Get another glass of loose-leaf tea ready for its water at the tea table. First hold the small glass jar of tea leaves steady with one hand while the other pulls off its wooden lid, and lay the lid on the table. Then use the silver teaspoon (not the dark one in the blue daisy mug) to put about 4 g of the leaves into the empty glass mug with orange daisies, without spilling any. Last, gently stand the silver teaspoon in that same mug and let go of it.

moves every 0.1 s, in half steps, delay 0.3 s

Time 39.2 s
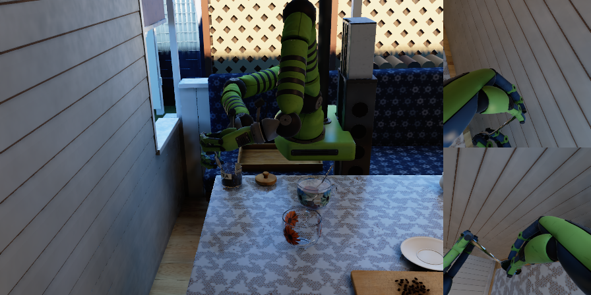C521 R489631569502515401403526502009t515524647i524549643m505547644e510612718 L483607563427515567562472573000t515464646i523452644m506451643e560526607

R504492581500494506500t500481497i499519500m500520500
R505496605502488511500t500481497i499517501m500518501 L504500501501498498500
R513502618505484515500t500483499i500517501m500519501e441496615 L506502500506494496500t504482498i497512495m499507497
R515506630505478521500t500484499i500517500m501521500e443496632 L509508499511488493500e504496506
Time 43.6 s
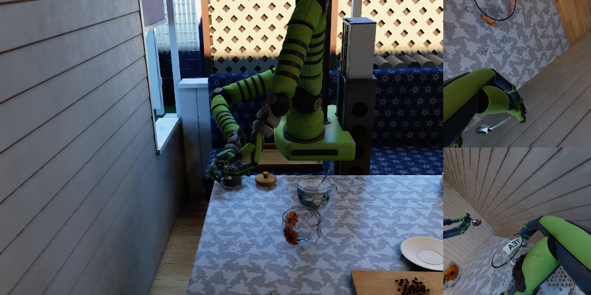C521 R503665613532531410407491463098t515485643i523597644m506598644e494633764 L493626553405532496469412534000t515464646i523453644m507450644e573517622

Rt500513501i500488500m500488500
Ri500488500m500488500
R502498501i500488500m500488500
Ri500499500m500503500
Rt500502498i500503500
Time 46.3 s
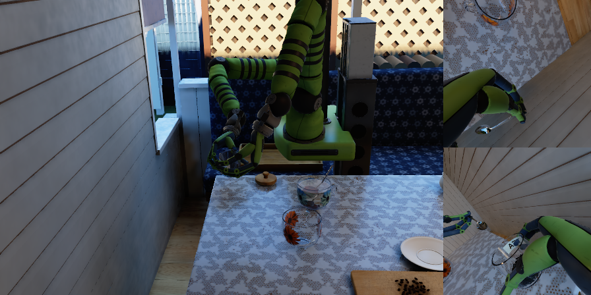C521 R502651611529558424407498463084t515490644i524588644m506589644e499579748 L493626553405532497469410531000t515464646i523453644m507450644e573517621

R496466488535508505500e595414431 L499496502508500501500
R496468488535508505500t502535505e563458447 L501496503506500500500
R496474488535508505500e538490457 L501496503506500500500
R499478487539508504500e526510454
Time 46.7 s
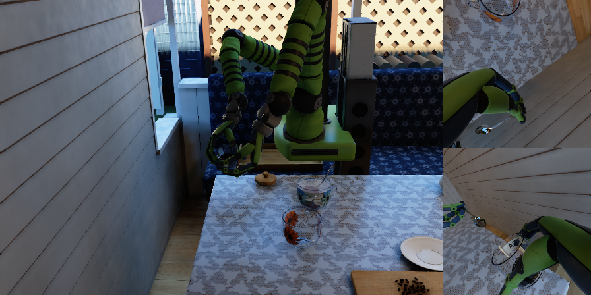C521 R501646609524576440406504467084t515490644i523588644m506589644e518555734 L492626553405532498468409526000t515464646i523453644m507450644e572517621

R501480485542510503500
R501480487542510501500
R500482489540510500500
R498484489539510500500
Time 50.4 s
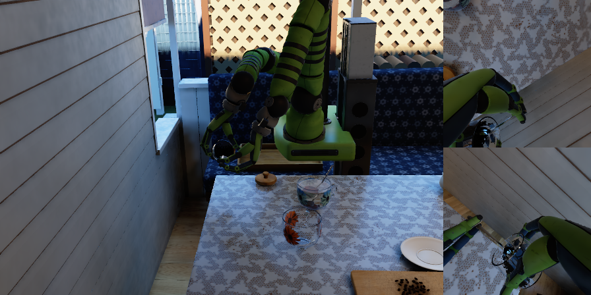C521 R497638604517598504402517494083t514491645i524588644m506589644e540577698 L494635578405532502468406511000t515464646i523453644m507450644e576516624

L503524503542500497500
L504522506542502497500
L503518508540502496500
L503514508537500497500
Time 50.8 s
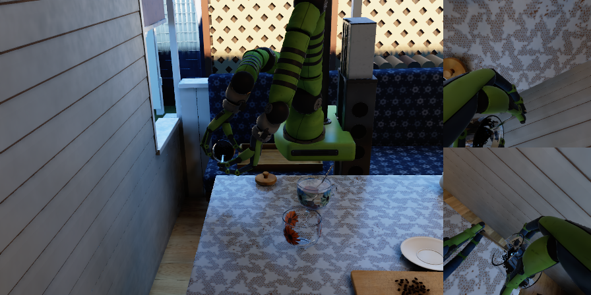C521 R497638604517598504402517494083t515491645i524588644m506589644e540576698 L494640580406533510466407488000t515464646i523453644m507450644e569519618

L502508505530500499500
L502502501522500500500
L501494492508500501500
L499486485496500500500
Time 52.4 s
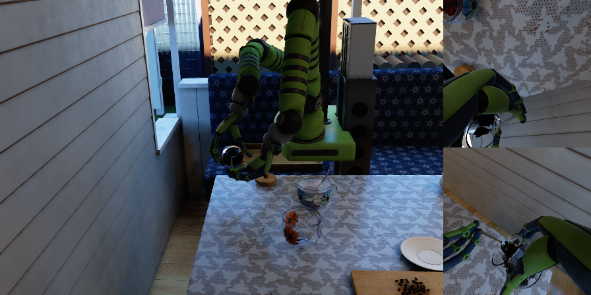C521 R507640593523594475403519484083t514491645i524588644m506589644e533568707 L503639564406532515465410474000t516464646i523452644m507450644e563524610

R545504449471492493500 L547492445
R545506449472492494500e508512486 L547492443
R546504447472492494500e511514483 L545490442
R546504447472492494500e512518481 L547490443
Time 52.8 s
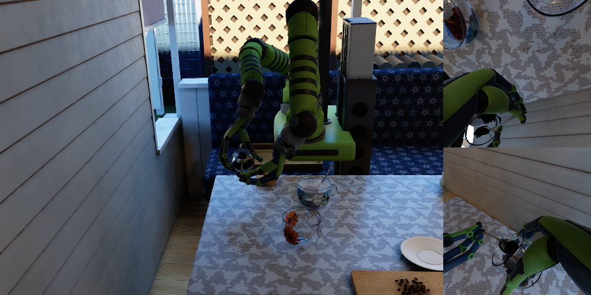C521 R515641582529586458405520475083t514491645i524588644m506589644e532569707 L511638553406532515465410474000t516464646i523452644m507450644e562527606

R544504446474490495500e512524479 L547490443
R544504446476490495500 L547490443
R545502444476490495500 L545492442
R545502444476490495500 L547492445
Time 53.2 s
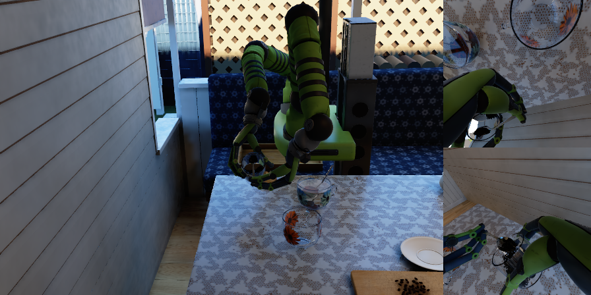C521 R523642571534577446407518467083t514491645i524588644m506589644e534572704 L519636542406532516465410474000t516464646i523452644m507450644e561531601

R545502444476490495500 L547492445
R545500444479490494500 L547490443
R545500444481490495500 L545490442e509538460
R545500444482488495500 L545492444
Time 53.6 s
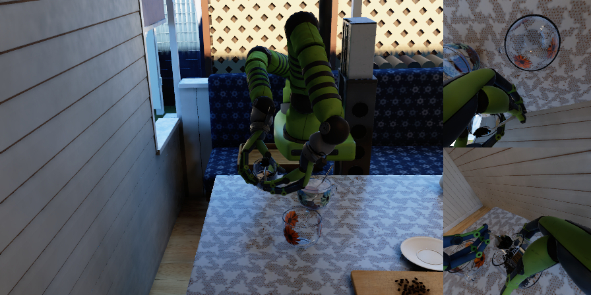C521 R531642560540568438410516458083t514491645i524588644m506589644e537577699 L527635531406532516465410474000t516464646i523452644m507450644e560536594

R545500442482488497500 L545492444
R540498445484490498500 L545490444
R537498452486492497500 L541494443t503482497
R529498462488494498500 L538496440
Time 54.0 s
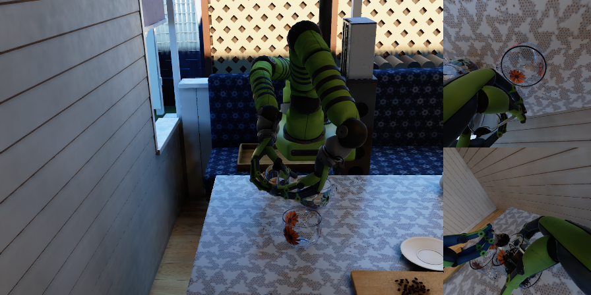C521 R540642549547559435414513450083t514491645i524588644m506589644e541588693 L535634521406532516465410474000t516464646i523452644m507450644e561542588

R519500477t503530504m500482497 L530502439497500501500
R510500491494498498500 L524504436496500500500
L519508434496500500500
L517508434494500500500
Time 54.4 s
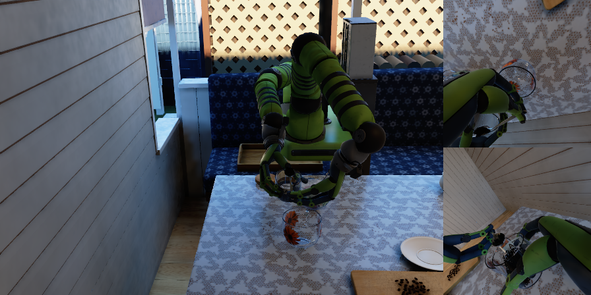C521 R545642541551554433417510446083t514491645i524588644m506589644e547598688 L542634509407532516465410474000t515464646i523452644m507450644e563551580

R502496505500500500500 L516508435493500502500
R499496508502500501500t501531505 L516506442489498502500
R494494515504502501500 L513504454478498502500
R489494524508504501500 L508500469467498502500
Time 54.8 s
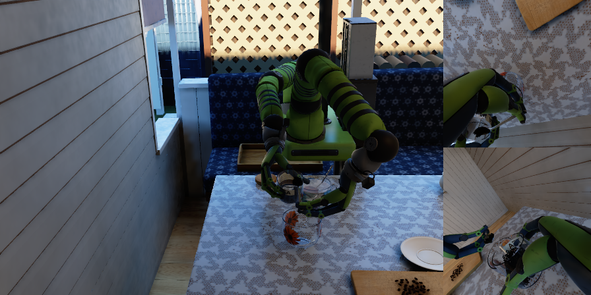C521 R546642541551553432417511445084t515489644i524588644m506589645e547599688 L545636497407532515465409477000t515464646i523452644m507450644e566562573

R482492530512504502500 L504498484456498504500
R480494535514506503500 L502496494447500504500
R477492538514506503500 L502496501444500502500
R475492542516506502500 L501496503444500502500
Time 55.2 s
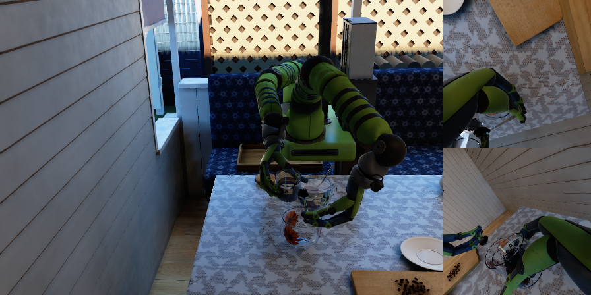C521 R543642543550556434416512447084t514489644i524588644m506589645e545595690 L547636490406532509467406494000t515464646i523452644m507450644e567562573

R466490551523508502500 L499494508443498504500
R459490562526510504500 L501490513443498504500
R448488574534512506500 L502486524443500504500
R439486586538514508500 L503482531441500503500
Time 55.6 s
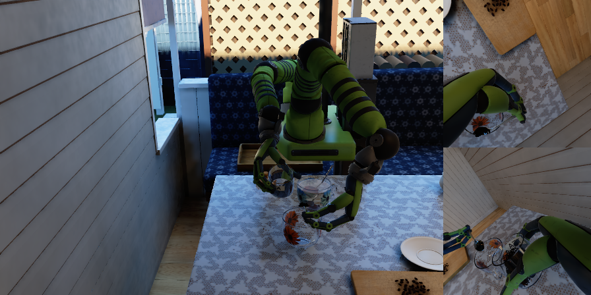C521 R538641551546563438414517452084t514489644i524588644m506589645e540588694 L546636489405531497470409527000t515464646i523452644m507450644e567550580

R435484591541514509500 L503482537439500503500
R433484592543514510500 L505482543439500503500
R434486588543514510500 L506480547437500504500
R436488585543512512500 L504480551437500504500
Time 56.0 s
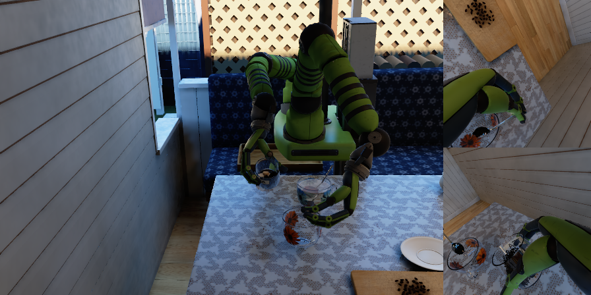C521 R528640566539577450409522464084t514489644i524588644m506589645e536579699 L547633493404525487472424558000t515464646i523452644m507450644e570541588

R435488582543512512500 L505478549438500504500
R435488580543510512500 L504480546445500505500
R439490577540508513500 L507484533458500503500
R443490572540508513500 L505490521474500501500
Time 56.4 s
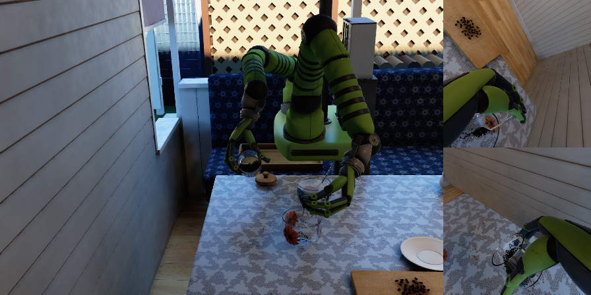C521 R515639582530590469405524478084t514489644i524588644m506589645e535575702 L547629501404516479474450583000t515464646i523452644m507450644e572537592

R444490569537506514500 L503494510487500501500
R451492563534506513500
R460494549526504510500
R474496535519504507500 L501498503
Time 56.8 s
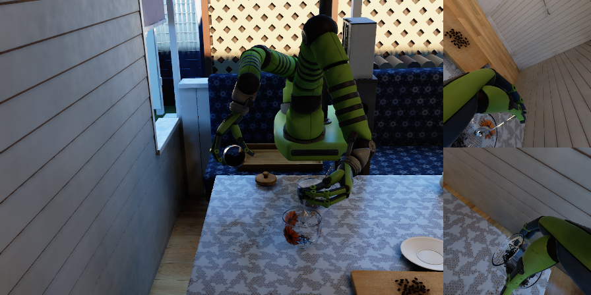C521 R504638596522597491403521489084t514489644i524588644m506589645e537575700 L548627505404510476474468591000t515464646i523452644m507450644e573538591

R487496518
R496496509506500502500
hold
L501498503
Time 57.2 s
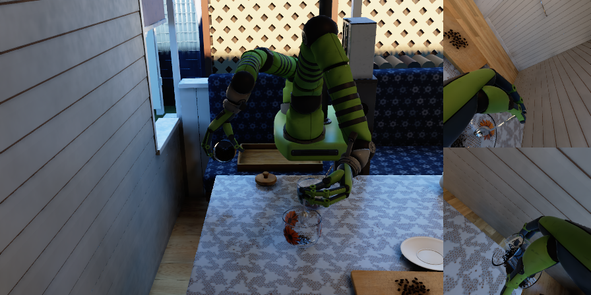C521 R497638604517598503402517494084t514489644i524588644m506589645e538577699 L548627505403509476474468591000t515464646i523452644m507450644e573538591

hold
hold
hold
R501498503
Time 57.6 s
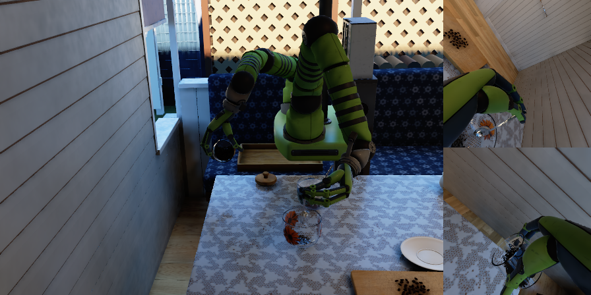C521 R497638604517598504402517494084t514489644i524588644m506589645e539577698 L548627505403509476474468591000t515464646i523452644m507450644e573538591

hold
hold
R501498503 L501496496506500500500
L500492489515500499500
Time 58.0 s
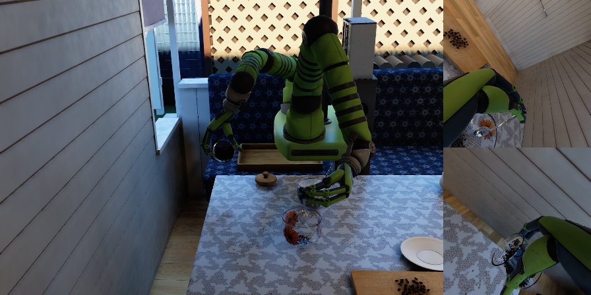C521 R497638604517598504402517494084t514489644i524588644m506589645e539578698 L548627505403509476474468591000t515464646i523452644m507450644e573538591

R501498503 L498488476528502500500
L498484465539504500500
L497480456550504498500
L496478454556504498500
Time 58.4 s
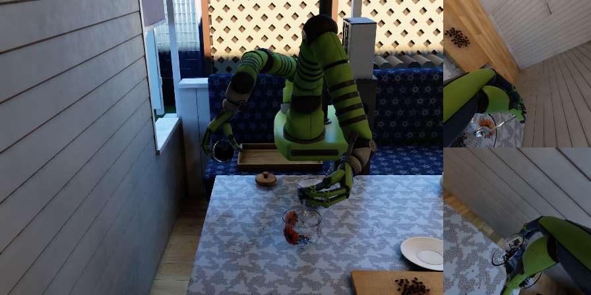C521 R497638604517598504402517494084t514489644i524588644m506589645e538578698 L547627503403511477474460588000t515464646i523452644m507450644e573537592

L492476459559502497500
L488478470559500497500
L477478487557500496500
L468482505555500495500
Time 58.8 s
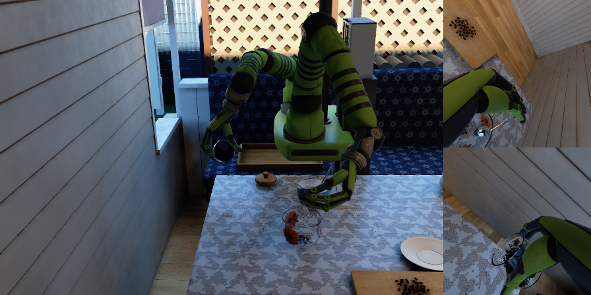C521 R497638604517598504402517494084t514489644i524588644m506589645e538578698 L546624496403518485477434571000t515464646i523452644m507450644e572536593

L454486530546500496500
L443492553536498496500
L428498577524500498500
Rt503531505 L419504595518500498500
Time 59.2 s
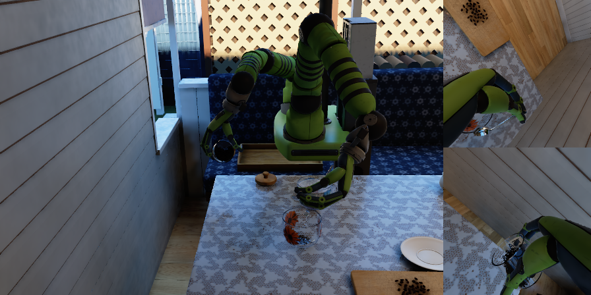C521 R497638604517598504402517494084t514489644i524588644m506589645e538578698 L541621496403525493474415545000t515464646i523452644m507450644e570536593

L413508604513500499500
L412508608511500500500
L412508608509502499500
L412508608509502499500
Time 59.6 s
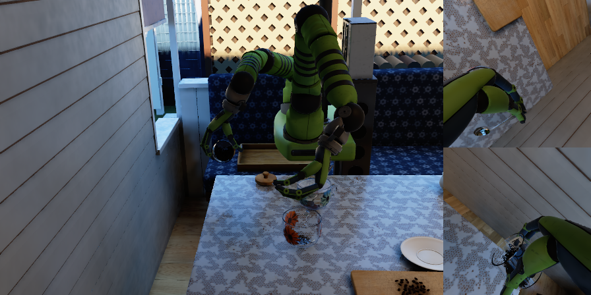C521 R497638604517598504402517494084t515489644i524588644m506589645e539578698 L527622511404527495473410534000t515464646i523452644m507450644e568528602

L412508608509502499500
L417508605509500499500
L424508599509500499500
L430510593
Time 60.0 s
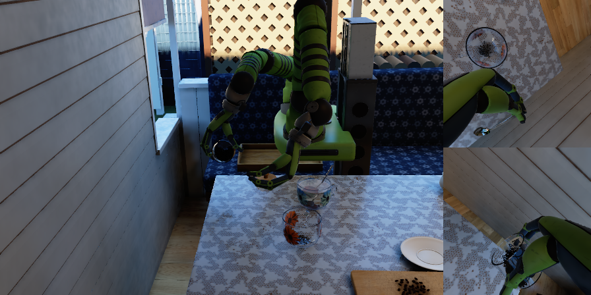C521 R497638604517598504402517494085t515489643i524588644m506589645e539578698 L511624531404527497473408529000t515464646i523452644m507450644e569522613

L443510583
Rt501531505 L453510572
L467506554
L480504535
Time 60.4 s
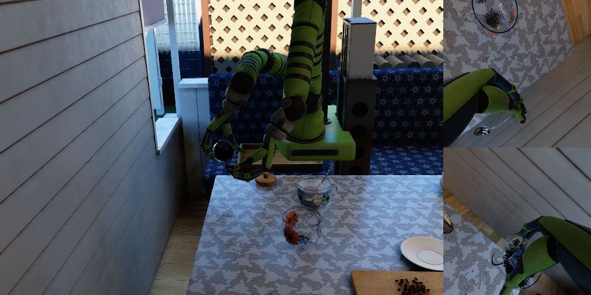C521 R497638604517598504402517494085t515489643i524588644m506589645e539578698 L497626548404528498472407525000t515464646i523452644m507450644e571518619

L491500518
hold
L500498504
L501498503
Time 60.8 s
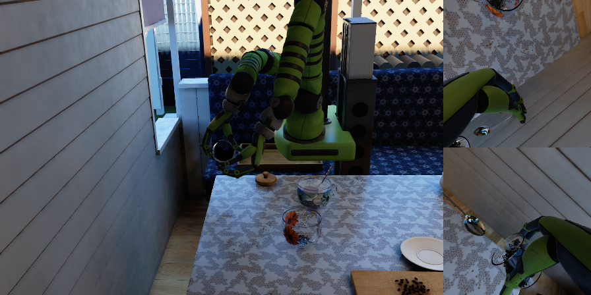C521 R497638604517598504402517494085t515489643i524588644m506589645e539578698 L493628555404528498472407525000t515464646i523452644m507450644e571518621

hold
Rt500531506 L501498503
L502498507502500501500
L503500516504500500500
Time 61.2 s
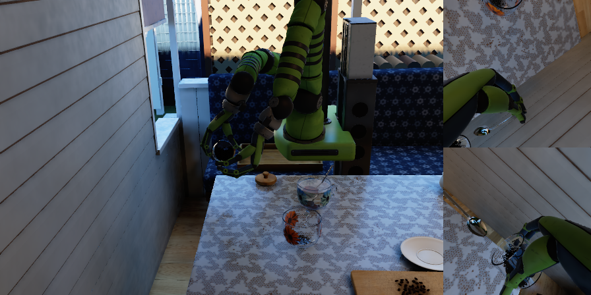C521 R497638604517598504402517494085t515489643i524588644m506589645e539578698 L492628555404528498472407525000t515464646i523452644m507450644e571518621

L501504530507500498500
L501510541509500499500
L502516550
L505518553504498500500
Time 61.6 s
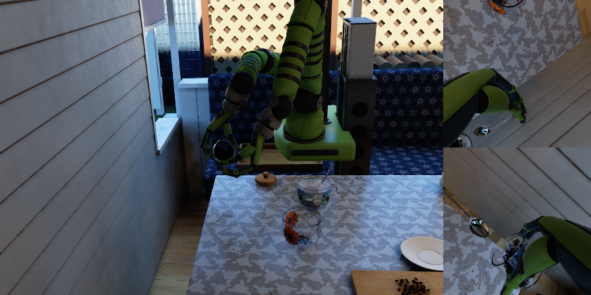C521 R497638604517598504402517494083t514490644i524588644m506589645e539578698 L492628558404528499472407523000t515464646i523452644m507450644e572517621

L507518554
L509518550
L508518548
L506516545503502499500
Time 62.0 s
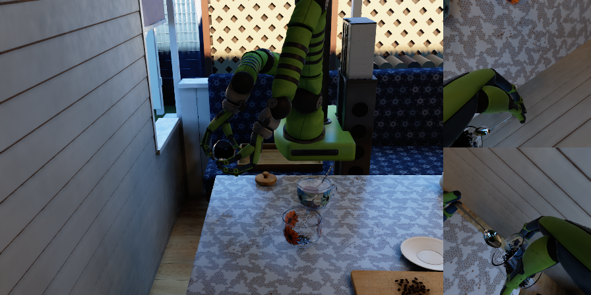C521 R497638604517598504402517494083t514490644i524588644m506589645e539578698 L493632567404529499472406520000t515464646i523452644m507450644e573516623

L505516543506502500500
L506516541509500499500
L505520532517500500500
L502520522524500498500
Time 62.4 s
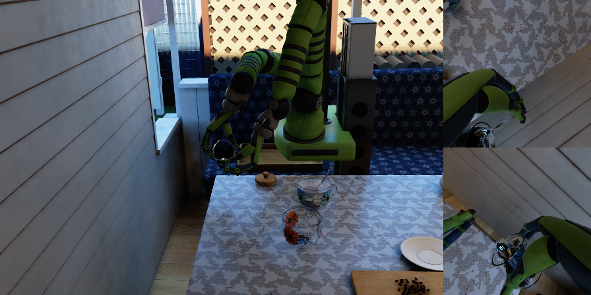C521 R497638604517598504402517494083t514490644i524588644m506589645e539578698 L494635575404529500471406518000t515464646i523452644m507450644e574516624

L502524511533500498500
L502524505539500498500
L502524505542500497500
L502522507542500497500
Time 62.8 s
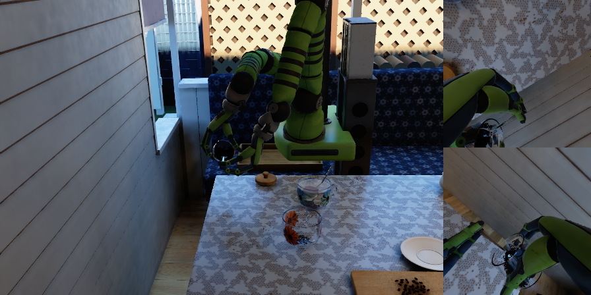C521 R497638604517598504402517494083t514490644i524588644m506589645e539578698 L494639579405530504471405505000t516464646i523452644m506451644e572517622

L503518510540502496500
L503516510537502497500
L503510508533500498500
L501504503526500499500
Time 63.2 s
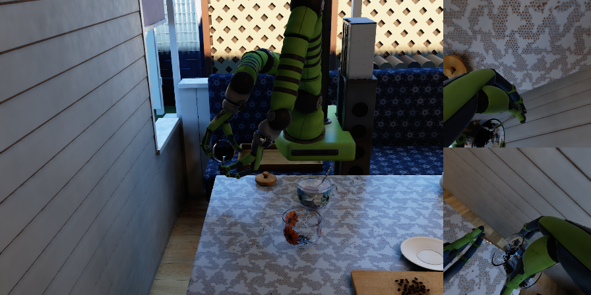C521 R497638604517598504402517494083t514490644i524588644m506589645e539578698 L494644581405530511468407481000t516464646i523452644m507450644e566521615

L500494496513500501500
L499486485499500502500
R503496503498500499500 L500478477487500501500
R504498501496500500500 L502476471480500501500
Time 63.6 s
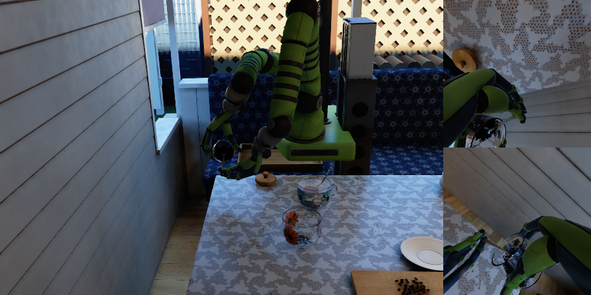C521 R497638604517598504402517494083t514490644i524588644m506589645e539578698 L494645581406529516467412465000t516464646i523452644m507450644e563524610

R508498497492500499500 L507478471482500502500
R514500490485498499500e490476515 L513482471487500501500
R522502483478498496500 L521488467
R527504478474498496500 L527490463
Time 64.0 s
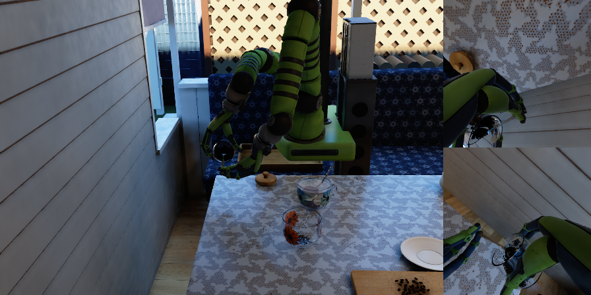C521 R498638604517598502402517493083t514490644i524588644m506589645e537577699 L494641576405529514468409474000t516464646i523452644m507450644e565522612

R535504469468496494500 L536492456
R543504461466494494500 L543492450
R544504457465494491500 L546492447
R546506453465494491500 L545490444
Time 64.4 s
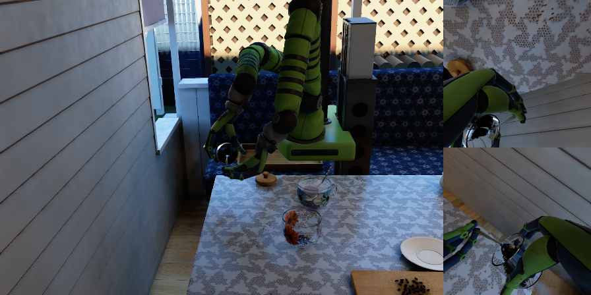C521 R502639598520597487402518489083t514490644i524588644m506589645e534571704 L498640569405529513468408476000t516464646i523452644m507450644e565523612

R544504452467494492500 L547492445
R544504451469492492500 L547492443
R547504449471492493500 L547492443
R545504449471492493500 L545490442
